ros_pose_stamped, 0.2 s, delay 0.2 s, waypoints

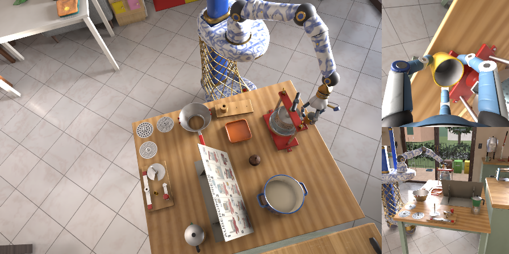R 690 45 53, 25 -30 -92, -23 -94 24, 54, tips 0 -35 146, 30 17 146, -31 17 146. Base. Camera 919 -720 1264, -41 14 -90, 51 85 -11
pose: {position: {x: 0.6902, y: 0.0449, z: 0.0530}, orientation: {x: 0.975, y: -0.100, z: 0.141, w: 0.139}}
gripper: {position: 0.0542}
thumb: {thumb_x: 0.0000, thumb_y: -0.0351, thumb_z: 0.1461}
index: {index_x: 0.0303, index_y: 0.0172, index_z: 0.1460}
middle: {middle_x: -0.0309, middle_y: 0.0170, middle_z: 0.1458}
base: {forward: 0.0000, left: 0.0000, turn_left: 0.000}

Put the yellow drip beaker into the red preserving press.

pose: {position: {x: 0.6851, y: 0.0363, z: 0.0530}, orientation: {x: 0.975, y: -0.097, z: 0.144, w: 0.139}}
gripper: {position: 0.0395}
thumb: {thumb_x: -0.0010, thumb_y: -0.0250, thumb_z: 0.1431}
index: {index_x: 0.0210, index_y: 0.0121, index_z: 0.1437}
middle: {middle_x: -0.0170, middle_y: 0.0072, middle_z: 0.1408}
base: {forward: 0.0001, left: 0.0004, turn_left: 0.000}
